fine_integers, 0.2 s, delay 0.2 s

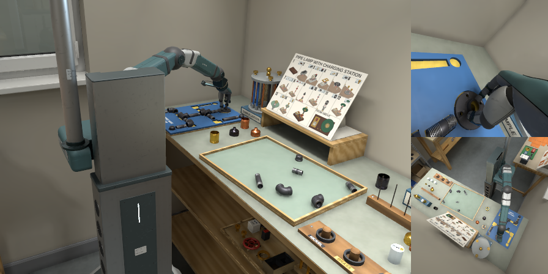R 387 -696 35, -4 0 -100, 45 -89 -2, 15, tips 15 24 124, 15 63 125, 6 45 63. Base. Camera -1264 369 743, 79 -45 -41, -49 -87 3
38710,-69620,3525,-30431,-7293,605,1450,1454,2440,12387,1520,6318,12496,648,4463,6286,0,0,0

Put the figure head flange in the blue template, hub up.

38896,-69630,3164,-30683,-6573,92,0,1645,4665,11762,1926,4222,11668,645,4472,6287,10,0,-4
